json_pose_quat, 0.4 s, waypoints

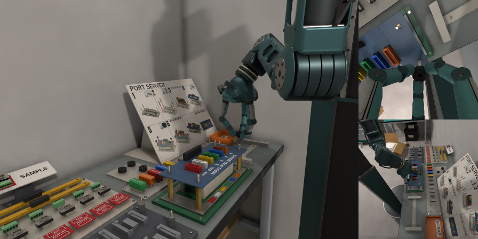R 16 -274 129, 0 0 -100, -90 44 0, 20, tips 0 -16 151, 18 10 152, -16 9 152. Base. Camera 415 270 320, -35 -91 -22, -93 37 -3
{"arm": {"position": [0.016, -0.274, 0.129], "rotation": [0.002, -0.529, 0.848, 0.001], "gripper": 0.020, "thumb": [0.000, -0.016, 0.151], "index": [0.018, 0.010, 0.152], "middle": [-0.016, 0.009, 0.152]}, "base": [0.000, 0.000, 0.000]}

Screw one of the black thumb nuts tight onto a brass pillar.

{"arm": {"position": [0.017, -0.275, 0.104], "gripper": 0.005, "thumb": [0.000, -0.006, 0.147], "index": [0.001, 0.001, 0.143], "middle": [0.000, 0.002, 0.144]}}
